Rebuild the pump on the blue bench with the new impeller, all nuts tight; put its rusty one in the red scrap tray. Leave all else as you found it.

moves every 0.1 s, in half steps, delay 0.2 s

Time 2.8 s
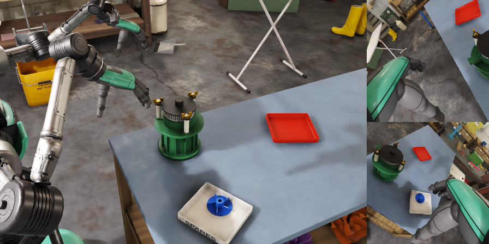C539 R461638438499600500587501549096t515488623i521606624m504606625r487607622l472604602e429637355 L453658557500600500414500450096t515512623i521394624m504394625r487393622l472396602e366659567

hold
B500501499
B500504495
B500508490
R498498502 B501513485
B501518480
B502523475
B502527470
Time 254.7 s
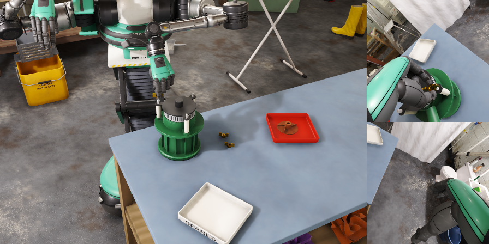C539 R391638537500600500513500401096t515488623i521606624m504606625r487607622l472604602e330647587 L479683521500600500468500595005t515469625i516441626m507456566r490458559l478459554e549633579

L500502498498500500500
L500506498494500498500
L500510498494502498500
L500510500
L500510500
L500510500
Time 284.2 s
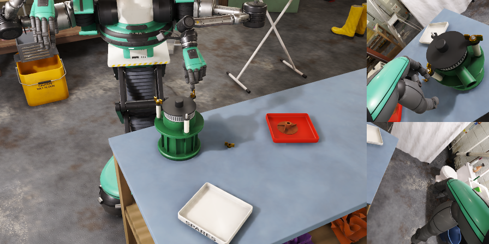C539 R391638537500600500513500401096t515488623i521606624m504606625r487607622l472604602e330647587 L508685544500600500469500595026t515483624i516427625m507457574r490460566l479461560e574644612

L504490448i499497501
L504498450500502500500
L503500464e493494483
hold
hold
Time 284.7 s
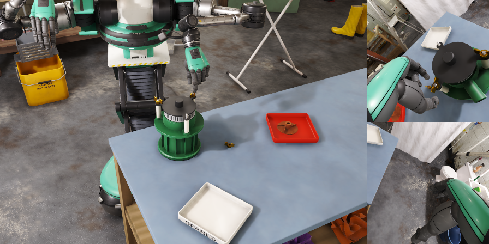C539 R391638537500600500513500401096t515488623i521606624m504606625r487607622l472604602e330647587 L510682533500600501469500595027t515482624i515424626m507457574r490460566l479461560e571644606

hold
hold
L500504500500496500500t500497500i500504500
L500510500500494500500t500491500i500509500
L500514500500492500500t500498500i500503500
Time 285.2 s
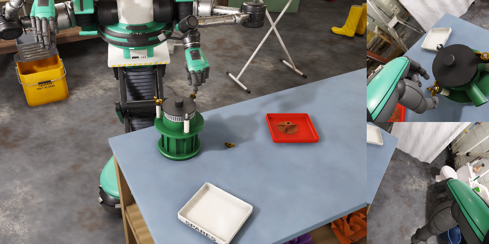C539 R391638537500600500513500401096t515488623i521606624m504606625r487607622l472604602e330647587 L510682533500600500469500595026t515482624i515425626m507457574r490460566l479461560e571643606

L500514500500492500500t500494499i501506499m500500498r500500498l500500498
L500512500500490500500t500497500i500505500m500500501r499500500l500499500
L500512498500492500500i500505500r500500501l500500501
L500514498500492500500t500497500r500500501l500500501
L502514500t500499500i500502500
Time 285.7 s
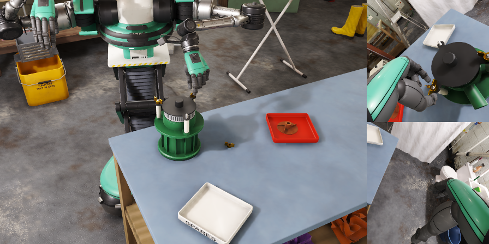C539 R391638537500600500513500401096t515488623i521606624m504606625r487607622l472604602e330647587 L510686532500600500462500592014t515474624i515434626m507457574r490460566l479461559e570644604

L502508502500516500500t500495499i501507499m500500498r500500498l500500498
L502502502500544500500t499500500i500501500m500499500r500500499l501500500
L502500502500572500500t500499500i500499500r500500501
L502500502500592502500i499497500r500500501
L502498502500602502500
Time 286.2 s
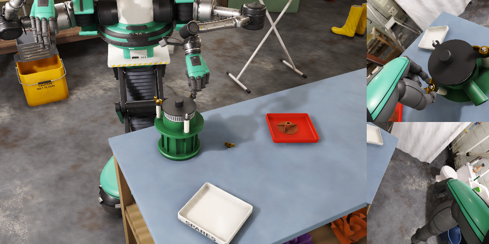C539 R391638537500600500513500401096t515488623i521606624m504606625r487607622l472604602e330647587 L510688532501600501485499599010t515472624i515436626m507456574r490460566l479461559e573646610

L502498500500604502500
L500498498498604500500e503498512
L500500498498602502500t499499500
L500498500498588502500i500502499
L498498500500572502500t498498500
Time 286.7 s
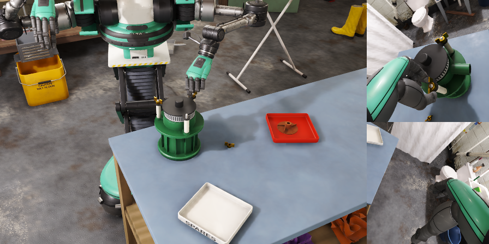C539 R391638537500600500513500401096t515488623i521606624m504606625r487607622l472604602e330647587 L511688532500600500567500574012t516472624i515434626m507456575r490460566l479461560e575646617

L498498502500560500500
L498500502500558500500t499496499i501504499m500501499
L500500502500558500500t499494499i501506499m500500497r500500497l500500498
L500500502500558500500l500500497
L498498502500556500500m500500497r500500497
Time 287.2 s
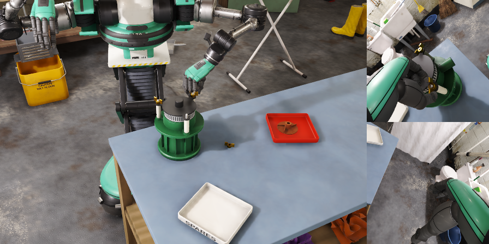C539 R391638537500600500513500401096t515488623i521606624m504606625r487607622l472604602e330647587 L511688532500600500596500528011t517471624i515434625m507456573r490460565l479461559e573648609

L498500502500550498500i501507499m500500497r500500497l501500497e481498460
L500500504502532498500
Lt497494498m500500497r500499497l500499498
Lt497495499i501506499
Lt497496499i501505499r500499499
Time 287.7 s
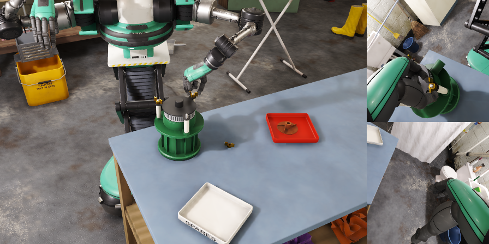C539 R391638537500600500513500401096t515488623i521606624m504606625r487607622l472604602e330646587 L511688531499600500600501496011t519472625i515434626m507456569r490460561l479461555e569648602

Li501504499m499500501r500500501l500500501
L500500504500494500500t497497499i501503499
L500498504500478500500t496500499i500500499m500501503r500500502l500500502
L500486506500474498500t496504500i500496500m500501504r500500502l501501504
L502466504500484498500t497505500i500495500m500501504r500500502
L508454499500488498500t498505500i500496500m500500502r500500502
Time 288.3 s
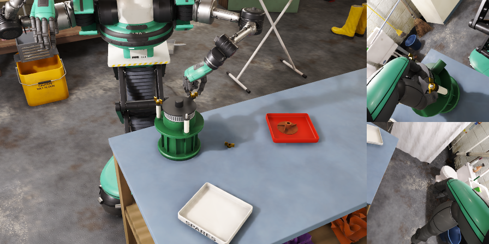C539 R391638537500600500513500401096t515488623i521606624m504606625r487607622l472604602e330646587 L511687532499600500600501507013t516473624i515433625m506457571r490459562l479460557e571648604

L521458492500482500500t500502500m500499502r500500502l500500501
L537472485500472500500r500500502
L552490480500464500500m500500501r500500502
L560508479500460500500i500501500
L558524478500460500500
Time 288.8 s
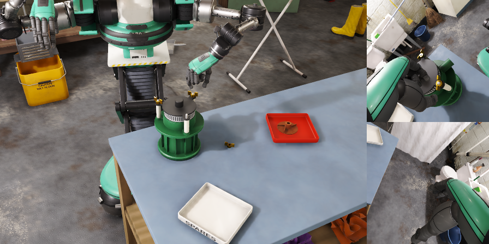C539 R391638537500600500513500401096t515488623i521606624m504606625r487607622l472604602e330646587 L517679529500600500596500526020t515477624i515428625m506456574r490459565l479461559e572646608

L552536480500460500500
L543546483500458500500
L537552485498458498500
L533556487498460498500
L533558489500460500500
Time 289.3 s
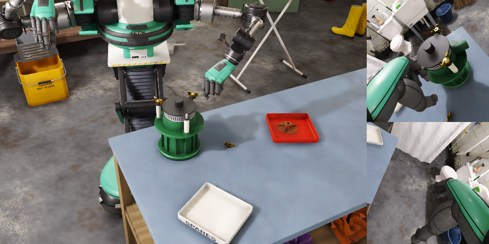C539 R391638537500600500513500401096t515488623i521606624m504606625r487607622l472604602e330646587 L530688524500600500581500559019t515477624i515429625m506457574r490459566l479461559e575648615

L529558490500460500500
L527560490498460500500
L525562490498460500500e503502512
L525560492500460500500
L523560492500458500500
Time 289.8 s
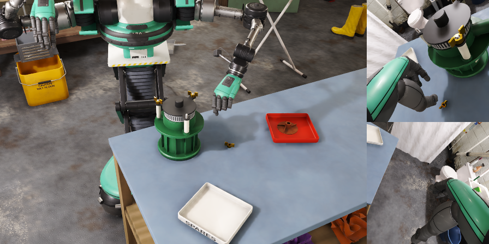C539 R391638537500600500513500401096t515488623i521606624m504606625r487607622l472604602e330646587 L537704521500600500556500583019t515477624i515429625m506457574r490459566l479461559e576650620

L521562492500458500500
L523562492498460498500
L523562492498460498500
L523562492500460500500
L521558492500462500500
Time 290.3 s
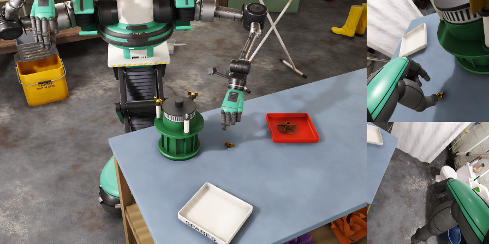C539 R391638537500600500513500401096t515488623i521606624m504606625r487607622l472604602e330647587 L543719519500600500523500597019t515477624i515429625m506457574r490459566l479461559e576652620

L519550491500466500500
L513536493498474500500
hold
L502502500
hold
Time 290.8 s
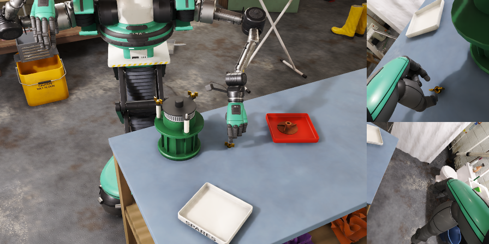C539 R391638537500600500513500401096t515488623i521606624m504606625r487607622l472604602e330647587 L547730517500600500499500600019t515477624i515429625m506457574r490459566l479461559e575656618

hold
L500518500502504500500
L502534500502508500500
L502544500500510500500
L500536500498510500500
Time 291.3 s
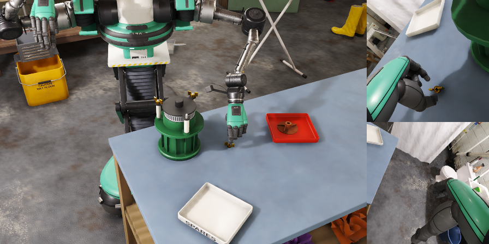C539 R391638537500600500513500401096t515488623i521606624m504606625r487607622l472604602e330647587 L547733518500600500501500600019t515477624i515429625m506457574r490459566l479461559e575656617

L500522500
L500508502
hold
hold
hold
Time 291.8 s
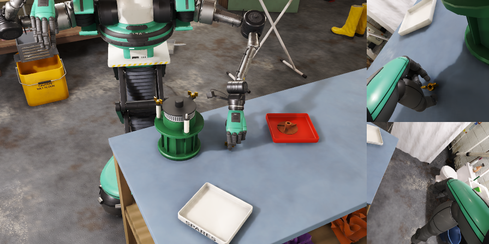C539 R391638537500600500513500401096t515488623i521606624m504606625r487607622l472604602e330647587 L547738518500600500506500600019t515477624i515429625m506457574r490459566l479461559e574658616

L500500500
L500502500
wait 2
Lt500495500i500505500
hold
Lt500495500i500506500
Lt500495500i501506500
Lt500495500i501506500
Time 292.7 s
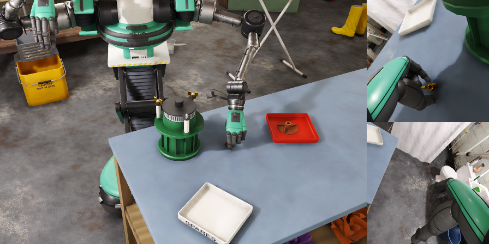C539 R391638537500600500513500401096t515488623i521606624m504606625r487607622l472604602e330647587 L547738517500600499506501600013t515473625i515433626m507457574r490459566l479461559e574658616

Lt500495500i501507500
Lt500495500i501507500
Lt500495500i501508500
Lt500498499i500505498
Lt501494498i501509497m500500498r500500498l500500499
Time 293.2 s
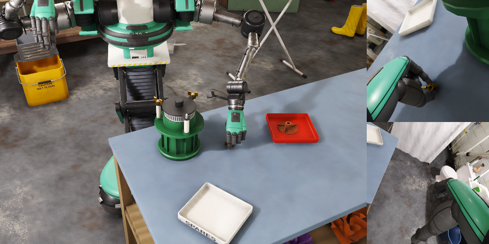C539 R391638537500600500513500401096t515488623i521606624m504606625r487607622l472604602e330647587 L547738517500600499506501600004t515467625i516439627m506457574r490459566l479461559e574658616

Lm500500497r500500497l500500497
Lt501492498m500500497
L502492500m500500497r500500497l501499497
L502472500502496500500
L502446500500488500500m500500497r500500497l500499498e505476508
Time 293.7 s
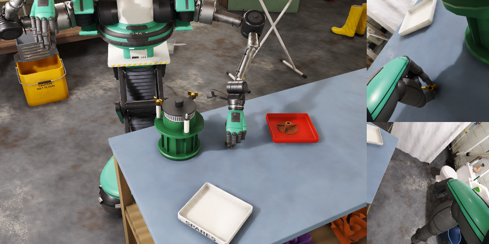C539 R391638537500600500513500401096t515488623i521606624m504606625r487607622l472604602e330647587 L547738518500600500506500600004t515467625i516440626m507456571r490459563l479461556e574658616

L504426502500476500500e507474515
L508414505500466500500m500500497r499499498l500499498
L512412505502462500500
L508412503500462500500
L500412498500462498500
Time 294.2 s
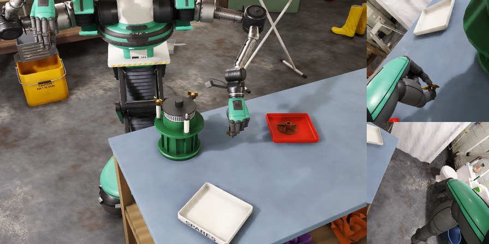C539 R391638537500600500513500401096t515488623i521606624m504606625r487607622l472604602e330647587 L549721518499600500484500599004t515467625i516441626m507456567r490459559l478459553e576653620

L483416493500464498500
L465422485502464500500
L450430478502462500500
L440440473502462500500e476486426
L434448471500462500500e465484413
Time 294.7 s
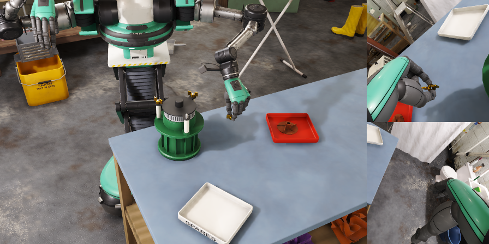C539 R391638537500600500513500401096t515488623i521606624m504606625r487607622l472604602e330647587 L543700516500600500453500588004t515467625i516441626m507456567r490459559l478459553e574650613

L430452469500462498500e457484410
L426460470500462498500e449488410
L424460468500464500500e441486411
L424466468500464500500e432486415
L424466466500462500500e422486416
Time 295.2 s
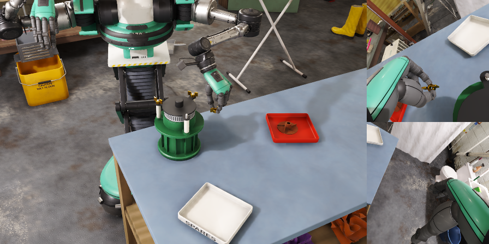C539 R391638537500600500513500401096t515488623i521606624m504606625r487607622l472604602e330647587 L526689509500600500427500568004t515467625i516441626m507456567r490459559l478459553e563646591

L424470468500462500500e418484423
L424480470502464500500e411476429
L436486473500470500500e424466448
L453498480500476500500e440470465
L475506488498486500500e467482483
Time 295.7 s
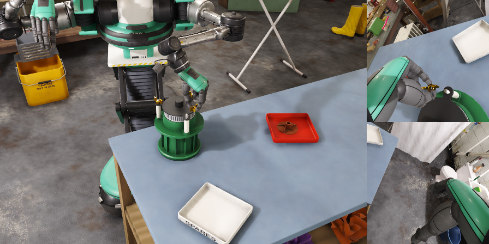C539 R391638537500600500513500401096t515488623i521606624m504606625r487607622l472604602e330647587 L507683501500600500409500543004t515467625i516441626m507456567r490459559l478459553e542641573

L490506495500494500500
hold
L502500500500500500500
hold
hold
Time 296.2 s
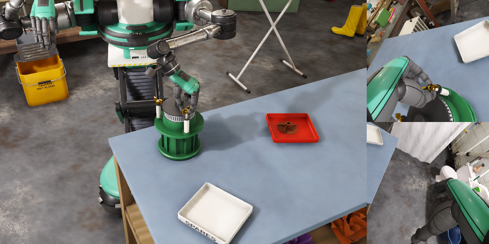C539 R391638537500600500513500401096t515488623i521606624m504606625r487607622l472604602e330647587 L504684499500600500407500536004t515467625i516441626m507456567r490459559l478459553e538639571

L502502500498502502500
L502508500496502502500
L502510500
L502510502
L502510500
L500510500
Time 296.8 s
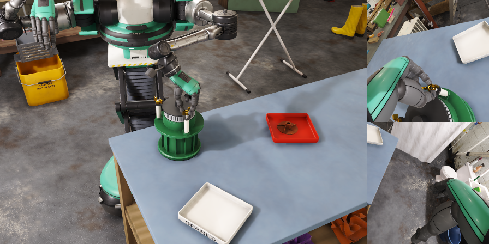C539 R391638537500600500513500401096t515488623i521606624m504606625r487607622l472604602e330647587 L504685499499600498407500537004t515467625i516441626m507456567r490459559l478459553e539640571

L500510500
L500508500
L500506500
hold
hold
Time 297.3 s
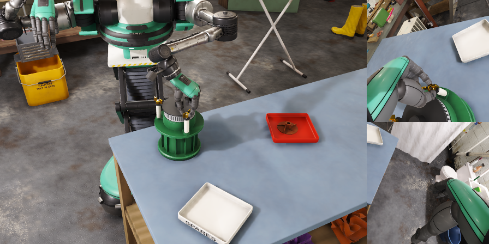C539 R391638537500600500513500401096t515488623i521606624m504606625r487607622l472604602e330647587 L504688499499600498407500537004t515468625i516441626m507456567r490459559l478459553e539641571

hold
hold
L502500498
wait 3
Lt501496499i501503499
Lt500499500i500499500
Lt500501500
Lt500501500i499498500
Lt500502500i499498500
Lt500502500i499497500
Lt501508499i500491499m500500502r500500502l500500502
Lt501512499i500487499m500499504l500500503
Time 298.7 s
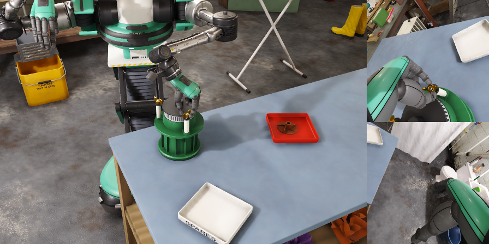C539 R391638537500600500513500401096t515488623i521606624m504606625r487607622l472604602e330647587 L504688499499600498407500537008t514471625i515439626m507456567r490459559l478459553e539641571

Li500488500l501502505
Lt500505500m499499503r500500502l501502503
Lm500501504r500500502l501501503
Lr500500502
L486498497r500500502
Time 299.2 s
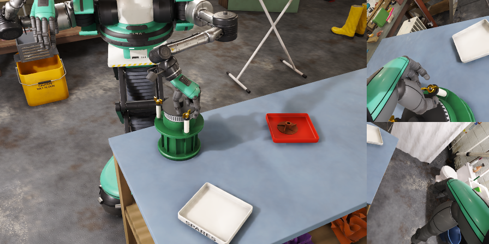C539 R391638537500600500513500401096t515488623i521606624m504606625r487607622l472604602e330647587 L504688499499600498407500537027t515482624i515425626m506455571r490459562l479461558e539641571

L463496487502500498500m500500501r500500502
L449494488504500498500
L446496498r500501501e461488485
L459498517r500501501e480478494
L473500532e500472504
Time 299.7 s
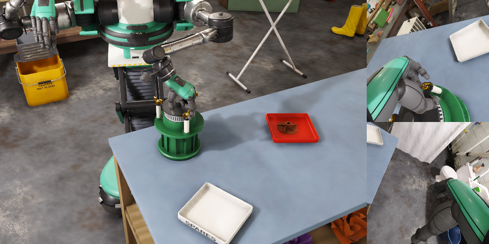C539 R391638537500600500513500401096t515488623i521606624m504606625r487607622l472604602e330647587 L497687497500600500407500537027t515482624i515424626m507457574r490459565l479461559e532640568

L493500544e517472511
L513500543i500505499e531472518
L530498532i499504499e533470521
L543500515e531474520
L546502496e523492514
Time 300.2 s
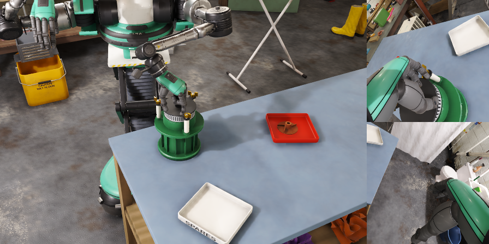C539 R391638537500600500513500401096t515488623i521606624m504606625r487607622l472604602e330647587 L494687504500600499407500538026t515482624i517426625m507457574r490460566l479461559e535633571

L540502475i498495500e506500502
L523502460i498493501
L500502454i499493501
L477502462i500494501
L462500479
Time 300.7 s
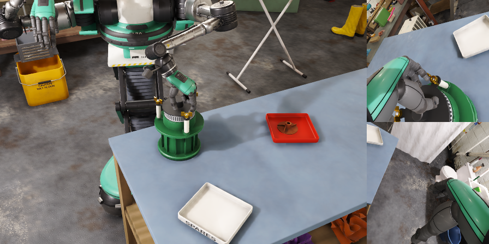C539 R391638538500600500513500401096t515488623i521606624m504606625r487607622l472604602e330647587 L502687501500600500407500537026t515482624i514426625m507456574r490460566l479461559e535632571

L458500501
L462498521i501502500
L477498534i502505500
L495500544i501507500
L517500541i500509499
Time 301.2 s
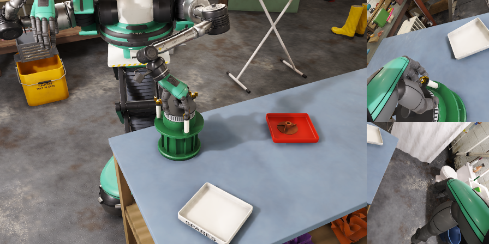C539 R391638537500600500513500401096t515488623i521606624m504606625r487607622l472604602e330647587 L493688499500600500407500537030t515482624i515417626m507456574r490460566l479461559e530633569

L535500535i497509499
L545498514i498503499e531492516
L547502492i498498500
L536502471i498495500
L519502457i498492501
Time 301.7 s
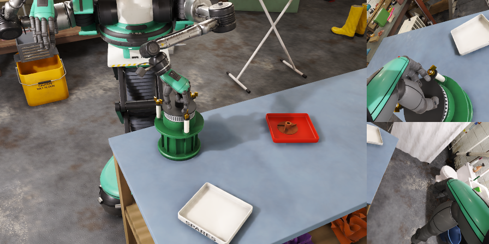C539 R390638538501600500513500401096t515488623i521606624m504606625r487607622l472604602e330647587 L498687506500600499407500538023t515482624i516431624m507457574r490460566l479461559e538631572

L495502458i499491501
L473502466i500493501
L459500483
L458500505
L466500525
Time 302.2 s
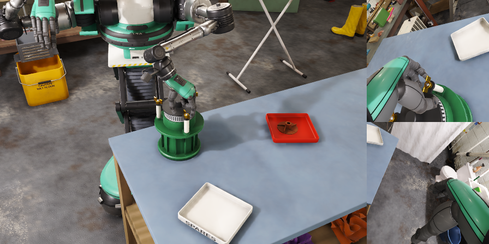C539 R391638537500600500513500401096t515488623i521606624m504606625r487607622l472604602e330647587 L498688497500600500407500537029t515482624i513420625m507456574r490460566l479461559e531633569

L481500539i502505500
L501500542i501507500
L523500542i499509500e537488519
L540500529e537492519
L548498508i498503499
